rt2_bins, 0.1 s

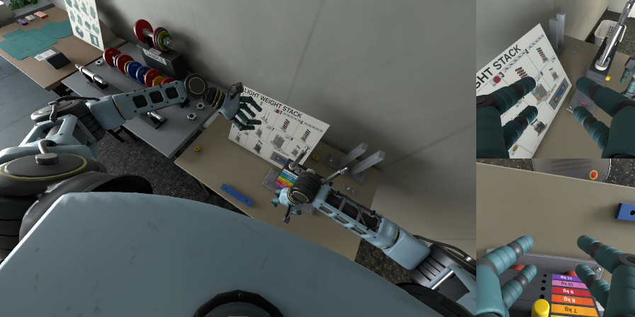R 289 -113 125, -3 0 -100, 10 100 0, 46, tips 19 -31 131, 19 31 131, -19 31 131, -19 -31 131. L 492 97 338, 22 -83 -51, -97 -26 0, 42, tips 19 29 131, 19 -29 131, -19 -29 131, -19 29 131. Base. Camera 111 22 783, 42 15 -90, 34 -94 0

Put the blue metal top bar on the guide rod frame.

0 127 145 121 128 128 159 150 128 128 128 128 128 128 128 128 128 128 128 128 128 128 128 128 128 128 160 128 128 128 128 128 128 128 128 128 128 128 128 128 128 128
